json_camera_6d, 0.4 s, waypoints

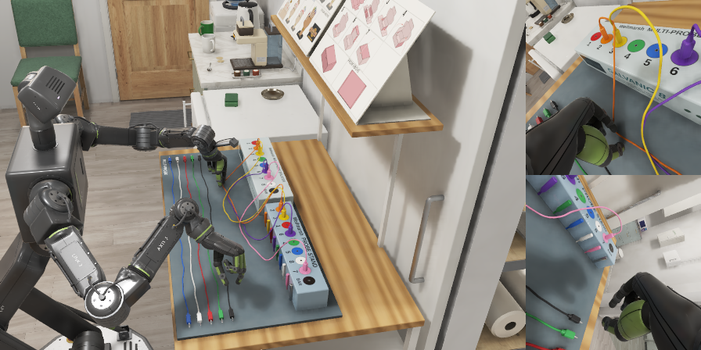R -81 278 1465, 9 99 7, 100 -10 1, 8, tips 15 31 125, 16 63 125, 6 44 74, -10 40 66, -21 39 60. L -150 24 2021, 7 95 30, -22 31 -93, 8, tips 15 -30 125, 15 -64 126, 7 -44 74, -10 -41 66, -21 -39 59. Base. Camera 1148, 2 -84 -54
{"right": {"position": [-0.081, 0.278, 1.465], "rotation": [-0.014, -0.072, 0.997, 0.995, -0.095, 0.007], "gripper": 0.008, "thumb": [0.015, 0.031, 0.125], "index": [0.016, 0.063, 0.125], "middle": [0.006, 0.044, 0.074], "ring": [-0.010, 0.040, 0.066], "little": [-0.021, 0.039, 0.060]}, "left": {"position": [-0.150, 0.024, 2.021], "rotation": [0.972, 0.005, -0.234, -0.224, 0.306, -0.925], "gripper": 0.008, "thumb": [0.015, -0.030, 0.125], "index": [0.015, -0.064, 0.126], "middle": [0.007, -0.044, 0.074], "ring": [-0.010, -0.041, 0.066], "little": [-0.021, -0.039, 0.059]}, "base": [0.000, 0.000, 0.000]}

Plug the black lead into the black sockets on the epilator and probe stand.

{"right": {"position": [-0.085, 0.331, 1.484], "rotation": [-0.141, 0.133, 0.981, 0.983, -0.095, 0.154], "gripper": 0.008, "thumb": [0.015, 0.031, 0.125], "index": [0.015, 0.063, 0.125], "middle": [0.006, 0.044, 0.074], "ring": [-0.010, 0.040, 0.065], "little": [-0.021, 0.039, 0.060]}, "left": {"position": [-0.152, 0.000, 2.004], "rotation": [0.966, 0.044, -0.254, -0.254, 0.317, -0.914], "gripper": 0.007, "thumb": [0.015, -0.031, 0.125], "index": [0.015, -0.063, 0.125], "middle": [0.006, -0.044, 0.074], "ring": [-0.010, -0.041, 0.066], "little": [-0.021, -0.039, 0.059]}, "base": [0.000, 0.000, 0.000]}
